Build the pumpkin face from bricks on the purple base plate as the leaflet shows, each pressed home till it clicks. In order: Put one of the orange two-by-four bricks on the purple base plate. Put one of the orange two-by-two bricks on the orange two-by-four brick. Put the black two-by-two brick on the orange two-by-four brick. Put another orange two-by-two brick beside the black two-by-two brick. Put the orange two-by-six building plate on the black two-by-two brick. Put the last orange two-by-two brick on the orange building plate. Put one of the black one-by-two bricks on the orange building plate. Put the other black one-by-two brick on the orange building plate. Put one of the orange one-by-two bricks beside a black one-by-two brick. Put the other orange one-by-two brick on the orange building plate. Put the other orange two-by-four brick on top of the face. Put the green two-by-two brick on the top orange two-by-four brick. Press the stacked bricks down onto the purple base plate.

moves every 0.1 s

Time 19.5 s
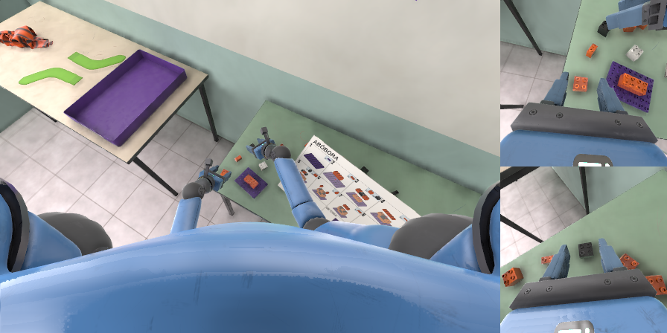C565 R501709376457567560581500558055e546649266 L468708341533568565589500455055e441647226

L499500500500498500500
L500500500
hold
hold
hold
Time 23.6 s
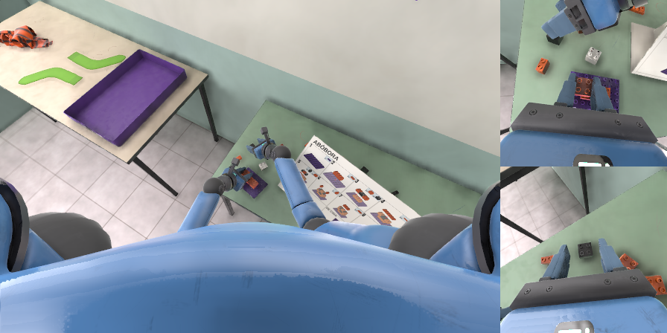C565 R502709376457567560581500558055e547649265 L495709339550568554573500432030e438649235

L500504499
L500504499500501499500
L500503499
L499503500
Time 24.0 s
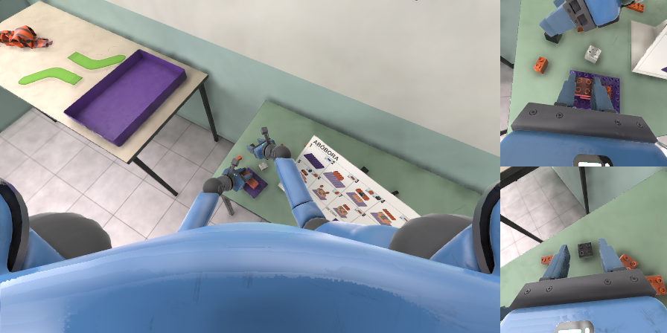C565 R502709376457567560581500558055e547649265 L495710339551568553572499431030e438649235

L500503500
L500504500
L501507500500500501500
L501510501499500501500
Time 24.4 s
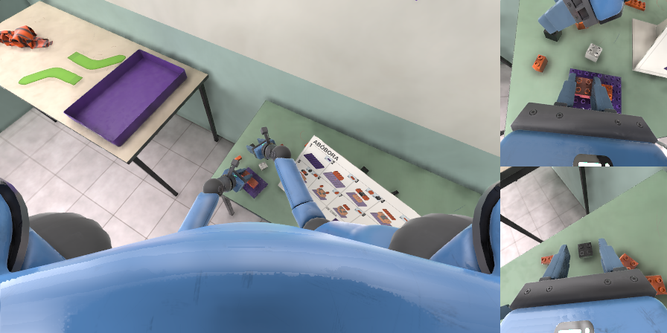C565 R502709376457567560581500558055e547649266 L495712339551568553572500431030e438649236

L502513501498500501500
R500500500500501500500 L501514501
R500501502 L501513500
L500508499
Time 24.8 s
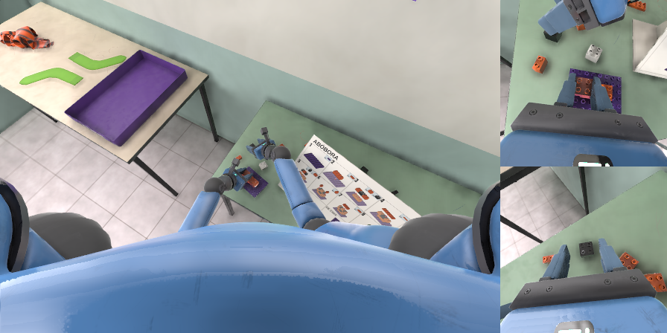C565 R502708376457567561582500558055e547649267 L495712341551568553572500431030e439650239

L499503498499500500500
L499502498
L499501498
L499501498500500501500
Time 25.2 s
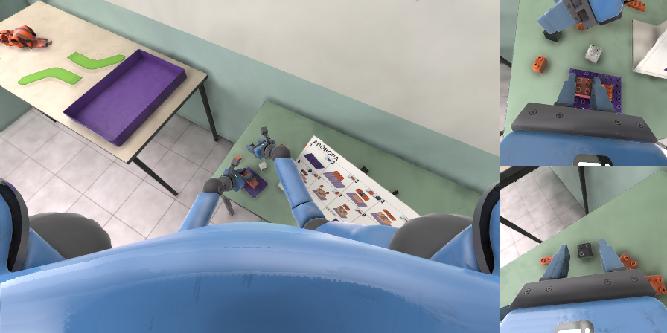C565 R501709375457567561582500558055e546649265 L495712339551568553572499431030e438649236

hold
hold
hold
R498505502
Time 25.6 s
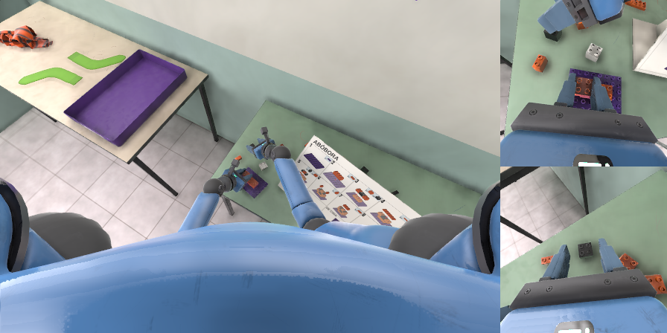C565 R502709376457567561582500558055e547649265 L495712339551568553572500431030e438649236

R496510504500499500500
R495516507
R495519508
R496517505
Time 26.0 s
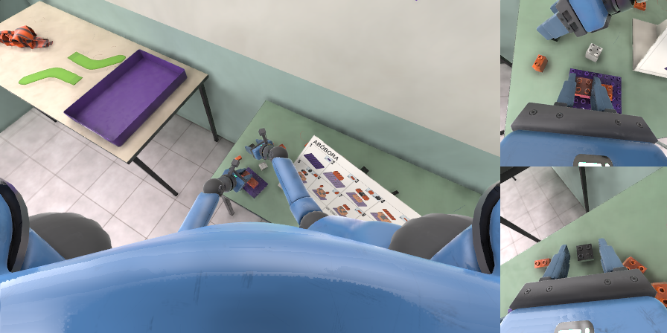C565 R500715378457567560581500558055e545647271 L495712339551568553572500431030e438649236

R498511503
R499506501
hold
hold
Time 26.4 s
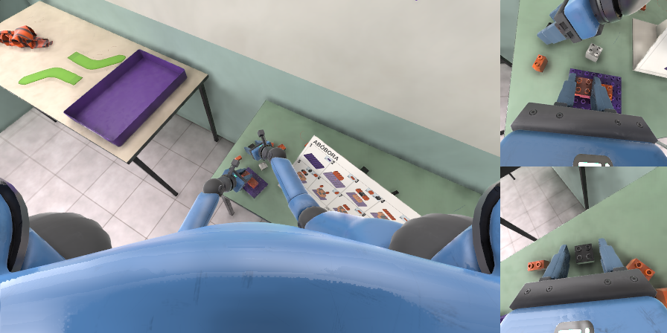C565 R499718379457567560581500558055e544647273 L495712339551568553572500431030e438649236

R500500500500500500460 L500501500500500500516
R500500500500500500460
R500500500500500500460
L500501500
R500500500500500500460
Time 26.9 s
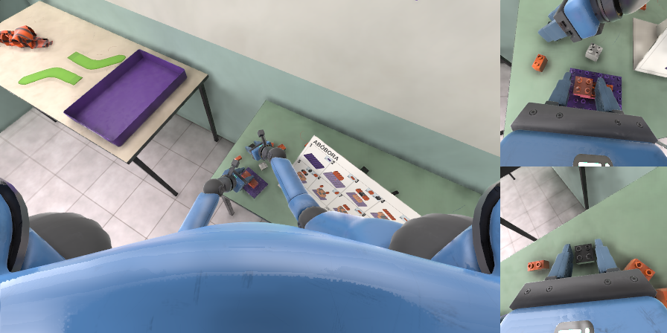C565 R499718379457567560581500558036e544647273 L495712339551568553572500431046e438649236

R500499500500500500464
hold
hold
L500499500
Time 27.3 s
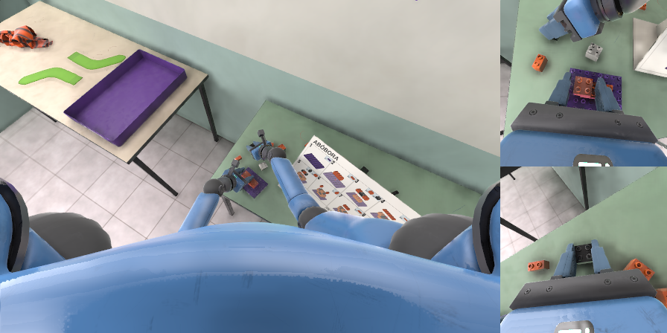C565 R499718379457567560581500558031e544647273 L495712339551568553572500431046e438649236

R500495499 L499494499
R500489499 L498487498500500500509
R500480499 L495481498
R500474497500499500500 L489479496500501501500
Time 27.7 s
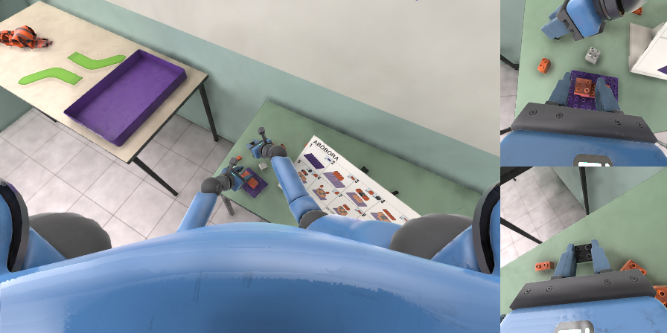C565 R499712379457567560581500558031e545647271 L493706338551568553572500431049e438649234

R499479487500498500500 L477485496499502502500
R499486476500497500500 L465494497499502502500
R499491464500496500500 L455499497499502503500
R498493456500495500500 L450500497499503504500
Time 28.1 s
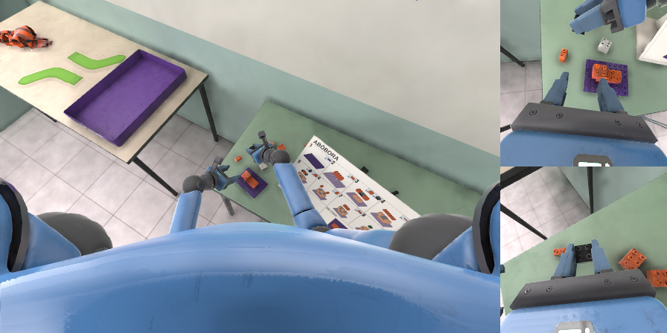C565 R499706366454567558578500562031e548650259 L476703336550571550569502428055e441648229

R498493451500495500500 L447500497499503505500
R498493450500494501500 L446501497499503505500
R498493451500494501500 L447501496499503504500
R498494454500495500500 L447501495499503503500
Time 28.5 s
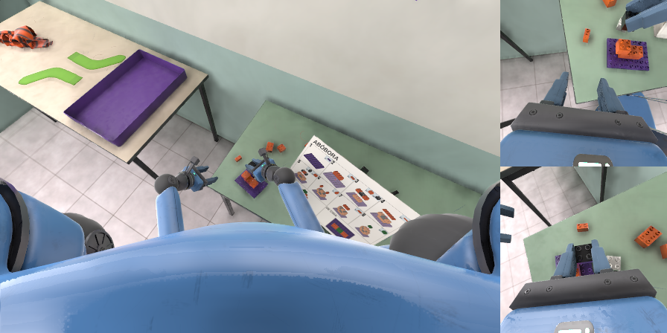C565 R498703344449567554573500569031e554650241 L453703335548574547566505425055e448648231

R499496461500496500500 L446502494499502503500
R499500469500496500500 L446503493499501503500
R499508481 L447504491499501502500
R499515492 L447504490499501502500
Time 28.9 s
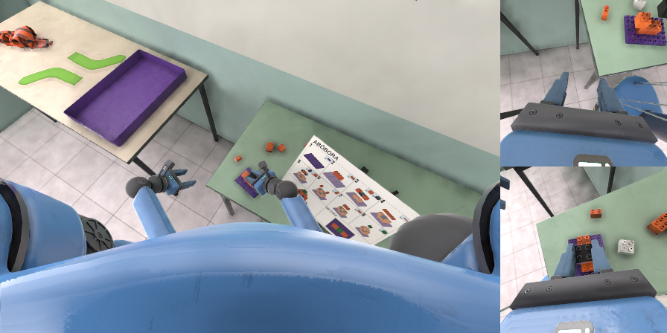C565 R497704333447567552570500572031e559648230 L429704331547576545564506423055e450650240

R500516498 L447504490499501501500
R500512500 L448505488499501500500
R500506500 L448505486
R500502500 L448505485498500499500
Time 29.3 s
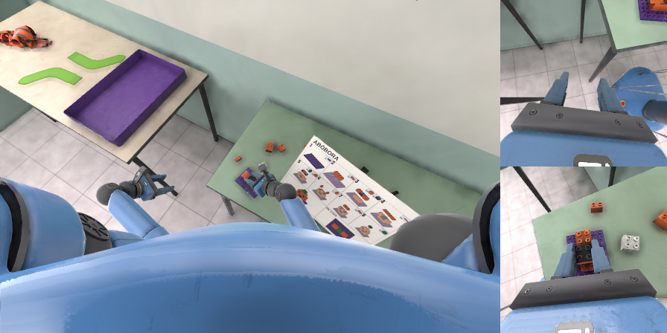C565 R497709332447567552570500572031e558648231 L406706325548576544563505422055e442650250

L449505485
L449506485499500499500
L449506484499500498500
L450505484
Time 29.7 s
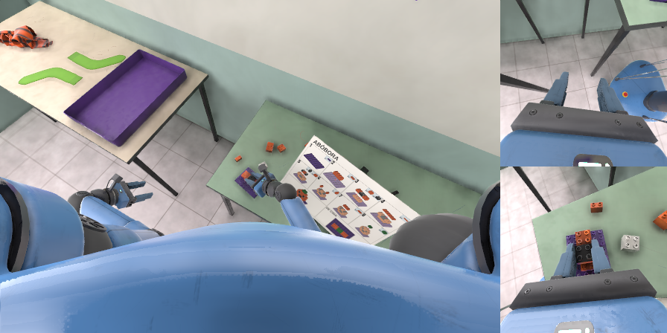C565 R497709332447567552570500572031e558648231 L384708318551574543563502422055e427648258

L453504486498500499500
L460503488
L472502491499500500500
L483502494
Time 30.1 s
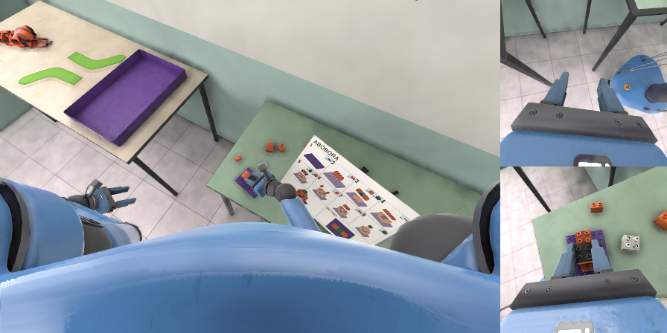C565 R498709332447567552570500572031e559648231 L369710314552574542563500422055e411643262

L492501497
L498499500500500500500
hold
hold
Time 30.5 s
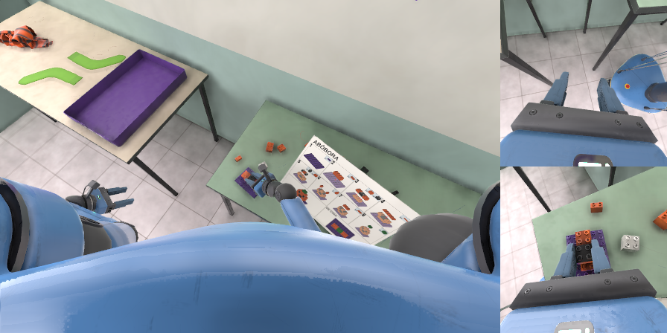C565 R497709332447567552570500572031e558648231 L367710313552574542563500422055e408642262

R499502502500499500500
R498504503
R499504502
R500503501 L500500500
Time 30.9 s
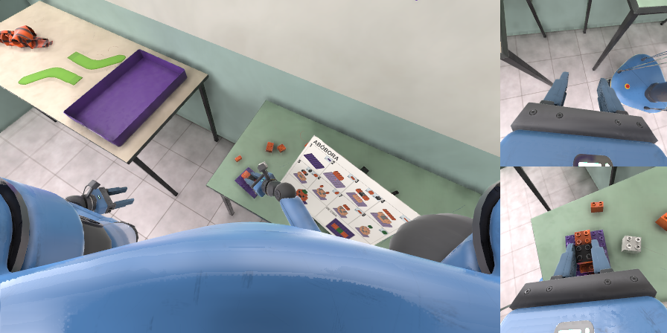C565 R497710333447567551569500572031e558649232 L367710313552574542563500422055e408642262

R500503501
R500503500
R500504500
R499507500499500500500
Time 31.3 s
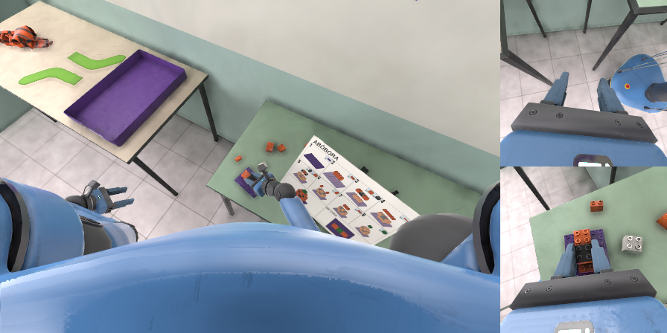C565 R497712334447567551569500572031e558649233 L367710314552574542563500422055e408642262

R499511501
R498513501498499499500
R499514500
R499513499
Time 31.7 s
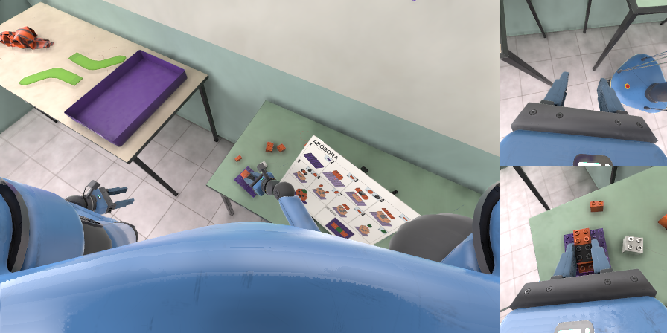C565 R496712336446567551569500572031e557649236 L367710314552574543563501422055e408642264

R500508498499500499500
R501502497499500500500
R502501497
hold
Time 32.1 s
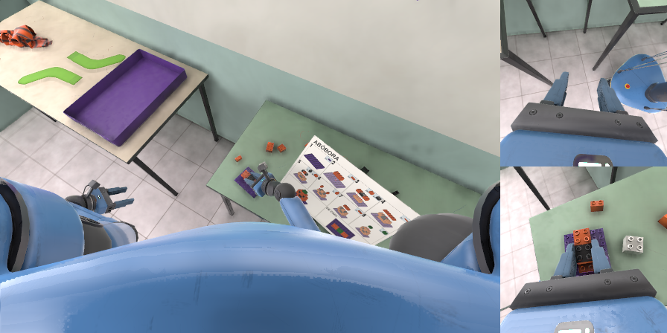C565 R497712333446567551569500572031e558649233 L367710313552574542563500422055e408642262

hold
hold
hold
hold
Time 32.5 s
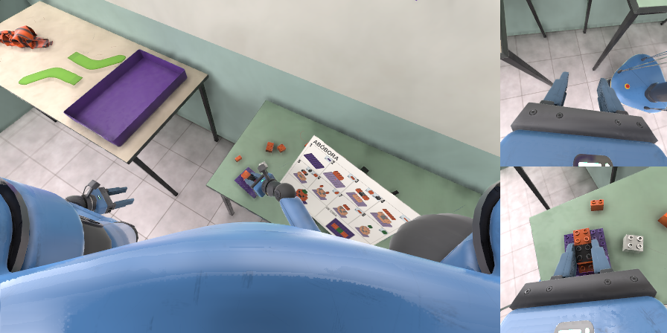C565 R497712334446567551569500572031e557649233 L367710314552574542563500422055e408642263

R500501500500500500516
hold
hold
hold
hold
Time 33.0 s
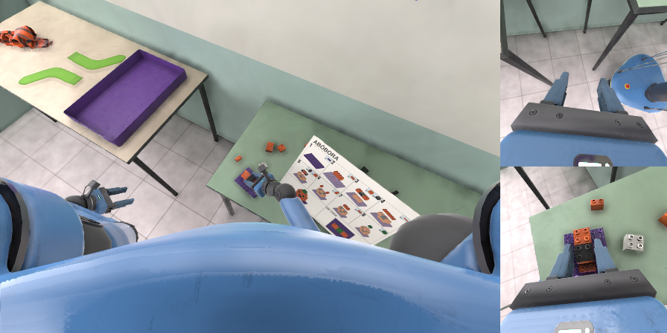C565 R497712333446567551569500572047e557649233 L367710314552574542563500422055e408642262

hold
hold
R500496499
R501490498500500500509 L500500500
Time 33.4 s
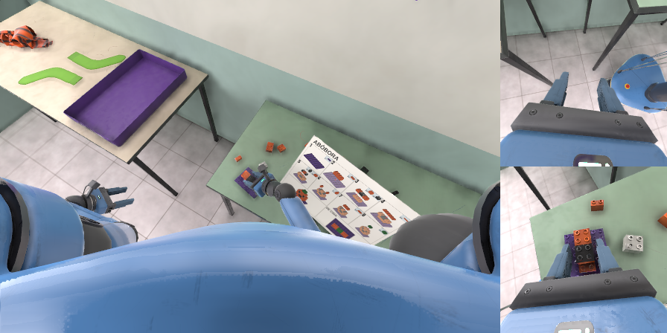C565 R497711333446567551569500572047e558649233 L367710313552574542563500422055e408642262

R504481497
R508474497
R518472495500499500500
R529475492501498501500
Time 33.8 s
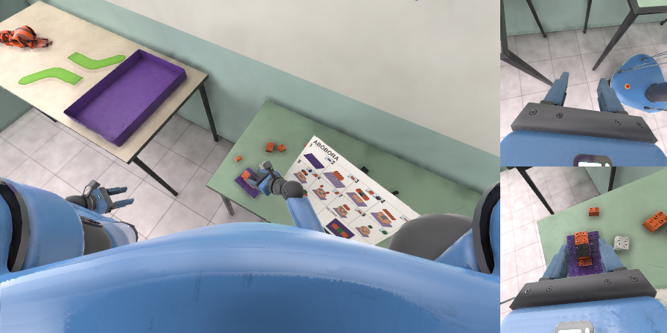C565 R503700331445567551568500573056e558648227 L367710313552574542563500422055e408642262

R534478491502497502500
R533480492502497501500 L500500500
R526485494501498501500
R517491496
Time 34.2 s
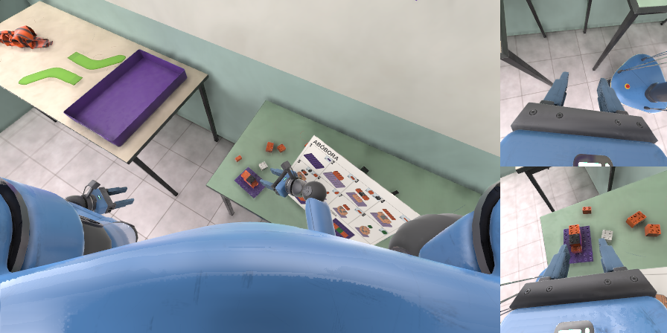C565 R516692328442564550566500576056e552646219 L367710314552574542563500422055e408642263

R508495499
hold
R501500500
hold
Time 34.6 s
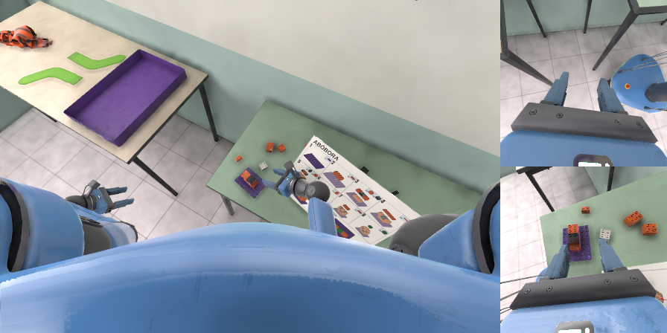C565 R517692327442565550566500576056e551645219 L367710314552574542563500422055e408642262

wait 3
R501501500
hold
R500500500
hold
hold
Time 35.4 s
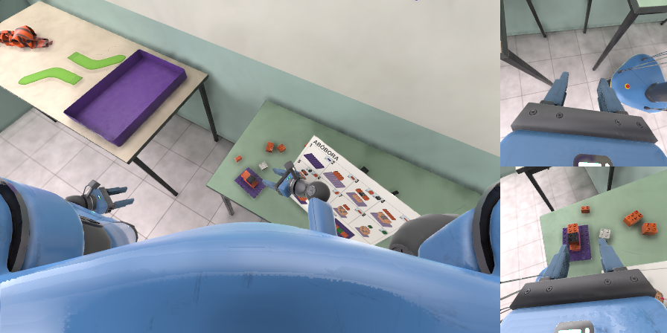C565 R517692327442565550566500576056e551645219 L367710314552574542563500422055e408642262

B500500499
B499501493
B498503482
B496504470
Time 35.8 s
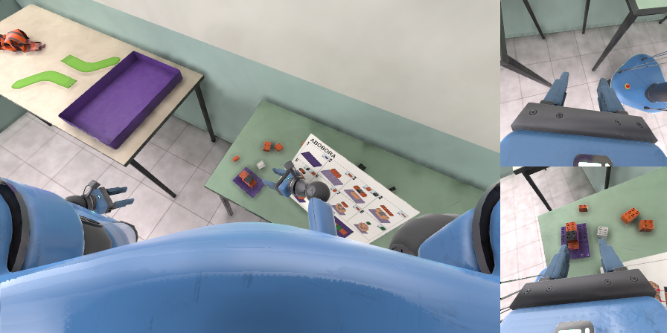C565 R517692327442565550566500576056e551645219 L367710313552574542563500422055e408642261

B494506460
B493507451
B492508442
B492509435
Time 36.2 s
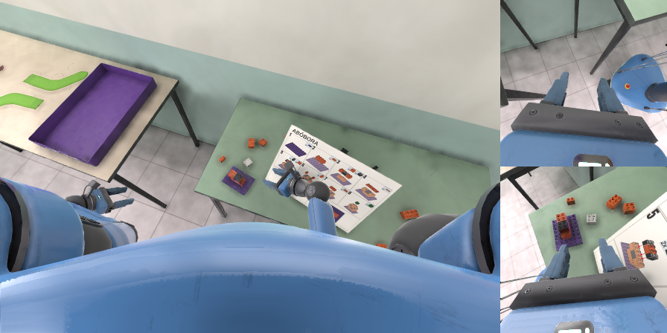C565 R517692328442565550566500576056e552645221 L367710314552574542563500422055e408642261

B491510430
B491510426
B490510424
B490511424
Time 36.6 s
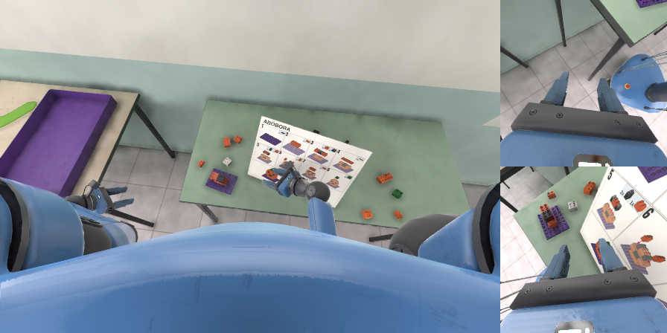C565 R517692327442565550566500576056e552645221 L367710314552574542563500422055e408642260

B490511425
B491510427
B491509432
B492509438
